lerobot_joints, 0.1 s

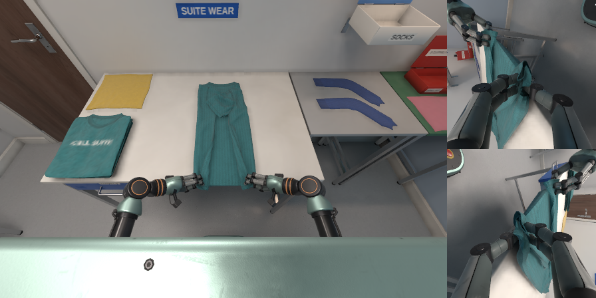R joints -20 12 111 63 -69 -74, 374 -106 812, 30 76 -57, 22 53 82, 4, tips 0 -9 143, 12 11 146, -12 15 147. L joints -21 10 112 62 -69 -74, 372 99 813, 31 -76 -57, -22 52 -82, 3, tips 0 9 143, 12 -9 145, -12 -12 146. Torso joints 733. Base. Head 0 58. Camera 120 0 1480, 53 0 -85, 0 -100 0
{"right_j1.pos": -20.5, "right_j2.pos": 11.5, "right_j3.pos": 110.6, "right_j4.pos": 63.3, "right_j5.pos": -69.2, "right_j6.pos": -74.4, "right_grip.pos": 3, "right_thumb_x.pos": 0.0, "right_thumb_y.pos": -8.8, "right_thumb_z.pos": 143.2, "right_index_x.pos": 11.5, "right_index_y.pos": 10.9, "right_index_z.pos": 145.8, "right_middle_x.pos": -11.5, "right_middle_y.pos": 14.5, "right_middle_z.pos": 146.8, "left_j1.pos": -21.3, "left_j2.pos": 9.9, "left_j3.pos": 111.5, "left_j4.pos": 61.8, "left_j5.pos": -68.9, "left_j6.pos": -74.4, "left_grip.pos": 2, "left_thumb_x.pos": 0.0, "left_thumb_y.pos": 9.3, "left_thumb_z.pos": 143.2, "left_index_x.pos": 11.5, "left_index_y.pos": -9.3, "left_index_z.pos": 145.4, "left_middle_x.pos": -11.5, "left_middle_y.pos": -11.9, "left_middle_z.pos": 146.0, "t1.pos": 732.7, "forward.pos": 0.0, "left.pos": 0.0, "turn_left.pos": 0.0, "pan.pos": 0.0, "tilt.pos": 57.9}

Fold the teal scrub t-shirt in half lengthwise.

{"right_j1.pos": -21.7, "right_j2.pos": 12.4, "right_j3.pos": 112.7, "right_j4.pos": 63.7, "right_j5.pos": -69.5, "right_j6.pos": -71.1, "right_grip.pos": 0, "right_thumb_x.pos": 0.0, "right_thumb_y.pos": 2.2, "right_thumb_z.pos": 138.2, "right_index_x.pos": 11.5, "right_index_y.pos": 1.0, "right_index_z.pos": 141.7, "right_middle_x.pos": -11.5, "right_middle_y.pos": 0.7, "right_middle_z.pos": 141.6, "left_j1.pos": -22.8, "left_j2.pos": 10.5, "left_j3.pos": 113.8, "left_j4.pos": 61.9, "left_j5.pos": -69.0, "left_j6.pos": -71.0, "left_grip.pos": 0, "left_thumb_x.pos": 0.0, "left_thumb_y.pos": -1.6, "left_thumb_z.pos": 138.2, "left_index_x.pos": 11.5, "left_index_y.pos": -1.2, "left_index_z.pos": 141.8, "left_middle_x.pos": -11.5, "left_middle_y.pos": 0.0, "left_middle_z.pos": 141.0, "t1.pos": 732.7, "forward.pos": 0.2, "left.pos": 0.1, "turn_left.pos": 0.0, "pan.pos": -0.1, "tilt.pos": 57.9}
